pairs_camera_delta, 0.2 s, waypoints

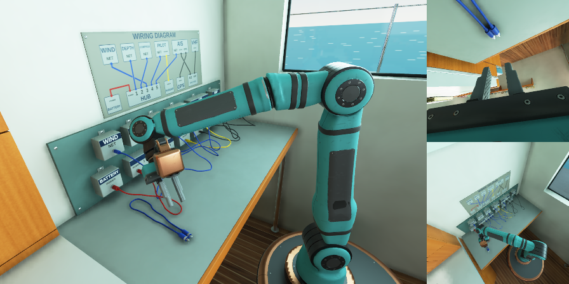R -106 163 623, 42 88 -22, 83 -27 49, 26. Camera 531, -4 -90 -44

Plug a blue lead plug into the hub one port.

position x=-16 y=+32 z=+9 rotation rx=-0.4 ry=-10.7 rz=-5.3
